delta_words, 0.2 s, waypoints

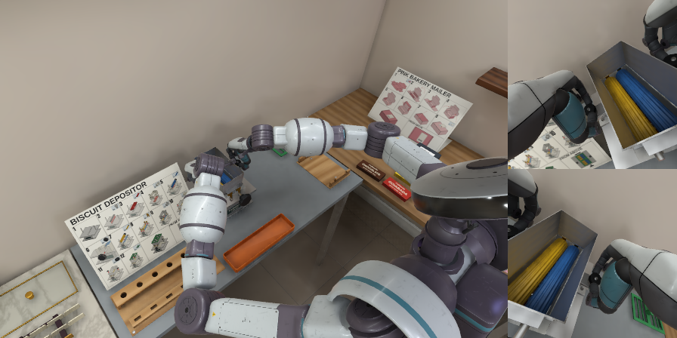R -25 1050 1012, 0 100 0, -63 0 78, 9, tips 22 38 133, 26 79 135, 9 56 79. L -176 1048 882, -1 100 -1, 65 0 -76, 8, tips 26 -39 132, 27 -81 134, 9 -55 80. Base. Camera 2052, 3 73 68, 100 -4 0

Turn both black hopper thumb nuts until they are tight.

R right 1 up 1 cw 9 close 9t504515493i503482492m500501499 L up 1 cw 8 tipright 1 close 8t500485493i502514493m500500499 B500500500
